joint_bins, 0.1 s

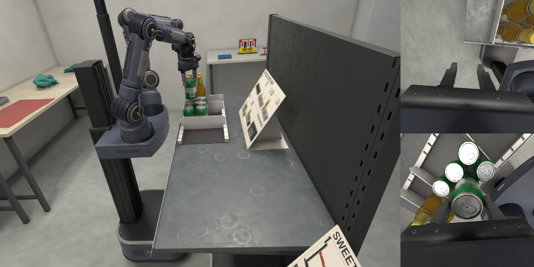R joints -57 38 0 87 -11 73 105, 312 135 237, -1 0 -100, -68 -73 1, 65. L joints 32 -13 -10 102 -17 78 -40, 228 473 275, 0 0 -100, 1 -100 0, 40. Torso joints 575. Base. Camera 442 -1154 652, -6 86 -50, 100 3 -7

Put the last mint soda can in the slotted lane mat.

124 137 129 118 129 131 132 127 128 128 128 128 128 128 128 94 128 128 128 128
